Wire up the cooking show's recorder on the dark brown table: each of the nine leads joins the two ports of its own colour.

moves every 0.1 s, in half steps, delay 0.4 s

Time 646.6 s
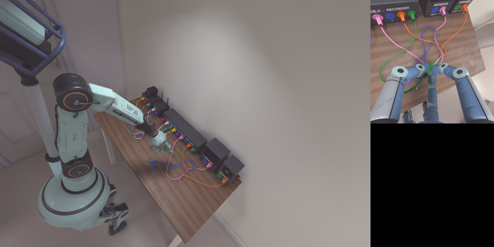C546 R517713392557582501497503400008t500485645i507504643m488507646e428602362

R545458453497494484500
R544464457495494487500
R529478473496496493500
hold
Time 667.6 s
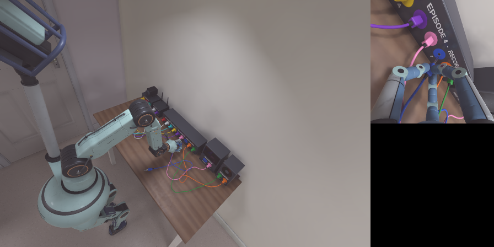C546 R541757435565547559576456452007t500486645i505502643m489508646e480644389

R510500508t498515492
R512502510t498515492
R515500513t498515492
R516500515t498515492
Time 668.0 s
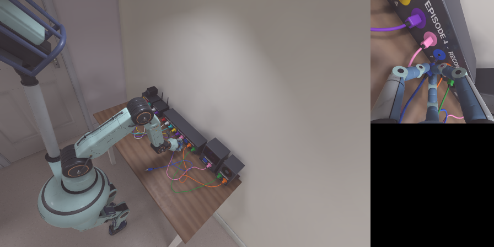C546 R542757436564553555577457452007t500486645i506502643m489507646e478641390

R516500515t498515492
R518498518t498515492
R523498519t498517490i497498498m518480484
R525498521500500500500t498519489i494497497m520479482
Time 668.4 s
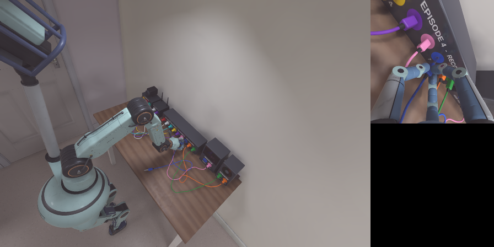C546 R545757439564554555577457452007t500486645i506502642m489508646e478642390

R521500520t498520488i492496495m523478479
R516500515t498519489m522479480
Rt500518490i485492488m524486483
Ri485493489
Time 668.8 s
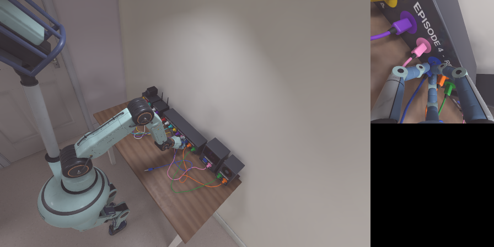C546 R548757442564554554577457452006t500486645i505502642m488507645e479644391

hold
hold
R508502508
R505502505
R500502502
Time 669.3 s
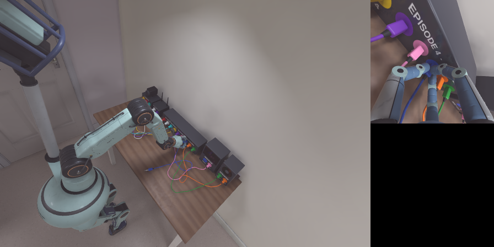C546 R550757443564555554577458452006t500486645i504501641m488507645e479644391

R498500498
R498500498
Rt500516492i489494492m521486486
Rt500512494i493496495m516489489
hold
